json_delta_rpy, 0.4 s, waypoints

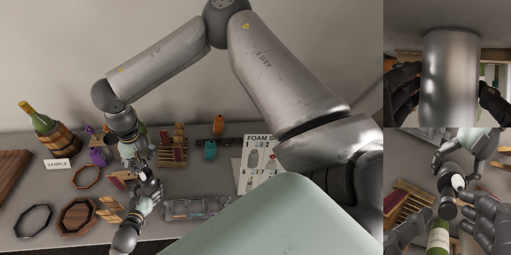R 466 -28 244, 0 0 -100, -2 100 0, 37, tips 0 -28 145, 23 24 146, 0 27 147, -23 23 146. L 447 -18 66, 73 -56 -40, 61 79 1, 67, tips 0 45 145, 23 -39 146, 0 -39 146, -23 -37 146. Base. Head -30 50. Camera 121 -38 784, 55 -32 -77, -50 -87 0

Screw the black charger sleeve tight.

{"right": {"position": {"x": 2.7, "y": 0.7, "z": 0.0}, "rotation": {"roll": -0.1, "pitch": 0.1, "yaw": 50.4}, "grip": 0.29, "thumb": {"thumb_x": 0.0, "thumb_y": 0.6, "thumb_z": 0.0}, "index": {"index_x": 0.0, "index_y": 1.4, "index_z": 0.2}, "middle": {"middle_x": 0.0, "middle_y": 0.5, "middle_z": -0.1}, "ring": {"ring_x": 0.0, "ring_y": 2.6, "ring_z": 0.1}}, "left": {"position": {"x": 0.5, "y": -0.5, "z": 0.3}, "rotation": {"roll": -0.2, "pitch": -0.1, "yaw": 0.0}, "grip": 0.41, "thumb": {"thumb_x": 0.0, "thumb_y": -31.3, "thumb_z": -5.4}, "index": {"index_x": 0.0, "index_y": 17.4, "index_z": -2.9}, "middle": {"middle_x": 0.0, "middle_y": 17.2, "middle_z": -2.3}, "ring": {"ring_x": 0.0, "ring_y": 15.1, "ring_z": -2.6}}, "base": {"forward": 0.0, "left": 0.2, "turn_left": 0.0}, "head": {"pan": 0.3, "tilt": 0.0}}
